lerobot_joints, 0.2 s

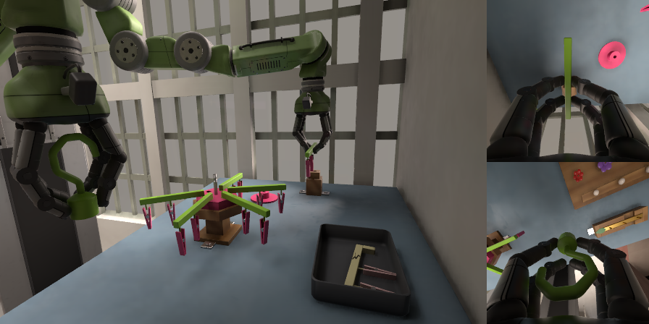R joints -10 -16 74 52 125 141 -130, 488 -128 180, 0 0 -100, -9 -100 1, 24, tips 19 -20 147, 18 20 147, -18 9 143, -18 -10 144. L joints 28 19 55 20 38 -115 20, 553 454 151, 0 1 -100, -98 -17 0, 4, tips 18 10 146, 18 -10 146, -18 -9 146, -18 11 146. Torso joints 798. Base. Camera 837 -264 283, -57 79 -21, 81 58 -5
{"right_j1.pos": -9.7, "right_j2.pos": -16.5, "right_j3.pos": 74.0, "right_j4.pos": 51.7, "right_j5.pos": 125.0, "right_j6.pos": 141.1, "right_j7.pos": -129.8, "right_grip.pos": 19, "right_thumb_x.pos": 18.5, "right_thumb_y.pos": -20.2, "right_thumb_z.pos": 146.8, "right_index_x.pos": 18.4, "right_index_y.pos": 19.9, "right_index_z.pos": 146.7, "right_middle_x.pos": -18.4, "right_middle_y.pos": 9.4, "right_middle_z.pos": 143.2, "right_ring_x.pos": -18.4, "right_ring_y.pos": -10.1, "right_ring_z.pos": 143.7, "left_j1.pos": 28.4, "left_j2.pos": 19.5, "left_j3.pos": 54.6, "left_j4.pos": 20.4, "left_j5.pos": 38.1, "left_j6.pos": -115.3, "left_j7.pos": 19.9, "left_grip.pos": 3, "left_thumb_x.pos": 18.5, "left_thumb_y.pos": 9.7, "left_thumb_z.pos": 146.4, "left_index_x.pos": 18.4, "left_index_y.pos": -10.4, "left_index_z.pos": 146.0, "left_middle_x.pos": -18.4, "left_middle_y.pos": -9.4, "left_middle_z.pos": 146.1, "left_ring_x.pos": -18.4, "left_ring_y.pos": 10.8, "left_ring_z.pos": 145.8, "t1.pos": 798.1, "forward.pos": 0.0, "left.pos": 0.0, "turn_left.pos": 0.0}

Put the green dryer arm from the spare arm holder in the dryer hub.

{"right_j1.pos": -9.7, "right_j2.pos": -16.6, "right_j3.pos": 74.1, "right_j4.pos": 51.8, "right_j5.pos": 125.0, "right_j6.pos": 141.1, "right_j7.pos": -129.8, "right_grip.pos": 7, "right_thumb_x.pos": 18.5, "right_thumb_y.pos": -12.5, "right_thumb_z.pos": 144.4, "right_index_x.pos": 13.4, "right_index_y.pos": 8.9, "right_index_z.pos": 143.7, "right_middle_x.pos": -18.4, "right_middle_y.pos": 9.5, "right_middle_z.pos": 143.2, "right_ring_x.pos": -18.4, "right_ring_y.pos": -10.3, "right_ring_z.pos": 143.1, "left_j1.pos": 27.3, "left_j2.pos": 13.2, "left_j3.pos": 63.8, "left_j4.pos": 22.0, "left_j5.pos": 42.6, "left_j6.pos": -123.1, "left_j7.pos": 15.4, "left_grip.pos": 0, "left_thumb_x.pos": 18.5, "left_thumb_y.pos": -5.3, "left_thumb_z.pos": 139.0, "left_index_x.pos": 18.4, "left_index_y.pos": 12.8, "left_index_z.pos": 134.4, "left_middle_x.pos": -18.4, "left_middle_y.pos": 13.7, "left_middle_z.pos": 134.6, "left_ring_x.pos": -18.4, "left_ring_y.pos": -10.7, "left_ring_z.pos": 135.4, "t1.pos": 798.0, "forward.pos": -0.1, "left.pos": -0.1, "turn_left.pos": 0.0}
